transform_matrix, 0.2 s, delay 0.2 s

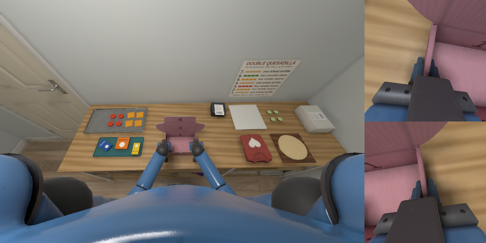R 467 -103 33, 57 -4 -82, 1 -100 6, 16. L 466 130 27, 55 6 -83, 2 -100 -6, 15. Base. Head 0 57. Camera 96 0 910, 55 0 -84, 0 -100 0
right matrix: 0.823 0.011 0.567 0.467 0.041 -0.998 -0.040 -0.103 0.566 0.057 -0.822 0.033; gripper: 0.016
left matrix: 0.832 0.019 0.554 0.466 -0.017 -0.998 0.060 0.130 0.554 -0.059 -0.831 0.027; gripper: 0.015
base: 0.000 0.000 0.000
head: -0.002 0.996

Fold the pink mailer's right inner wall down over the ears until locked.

right matrix: 0.823 0.011 0.567 0.468 0.051 -0.997 -0.055 -0.104 0.565 0.074 -0.822 0.016; gripper: 0.011
left matrix: 0.821 0.018 0.571 0.468 -0.026 -0.997 0.069 0.132 0.571 -0.071 -0.818 0.021; gripper: 0.010
